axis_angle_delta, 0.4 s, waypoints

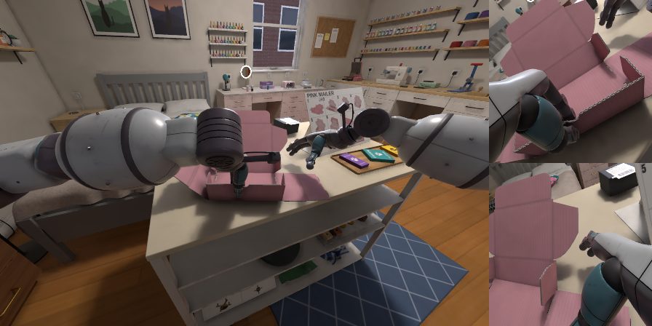R 812 -177 871, -22 71 -67, 97 7 -24, 119, tips 21 -44 131, 30 159 131, 5 159 132. L 668 27 849, 2 -1 -100, -100 -1 -2, 0, tips 21 -47 152, 29 -64 154, 6 -65 152. Base. Head 1 32. Camera 285 2 1184, 85 2 -53, 2 -100 0

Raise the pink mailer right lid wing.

right position: 1.3 2.7 -0.7; rotation: 0.80 0.52 -0.30 4.9; thumb: 0.0 0.0 -0.1; index: 0.0 0.0 0.0; middle: 0.0 0.2 -0.1
left position: 0.2 0.0 -1.2; rotation: 0.12 0.98 -0.14 3.6; thumb: 0.5 -3.4 -1.6; index: -0.1 2.4 -1.2; middle: 0.1 0.8 -0.4
base: 0.0 0.0 0.0
head: 0.1 0.0
